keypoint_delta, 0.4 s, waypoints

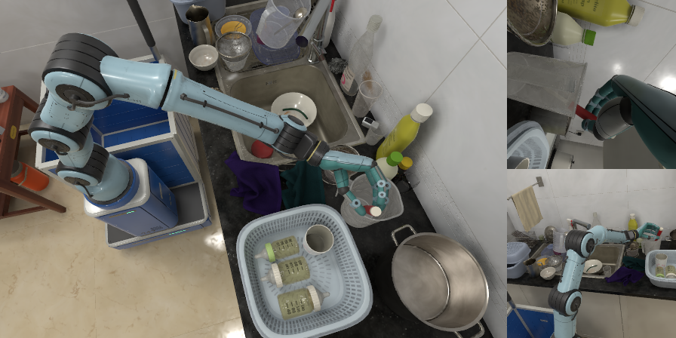R 256 645 190, 33 33 -88, 94 -18 28, 15, tips 19 39 148, 25 72 149, 4 71 149, -15 69 145, -33 69 130. Camera 1028, -3 91 41, 100 3 0

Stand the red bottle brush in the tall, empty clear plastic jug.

R500500500496501499504499501t500499500i500501500m500501500r500501500l500502500
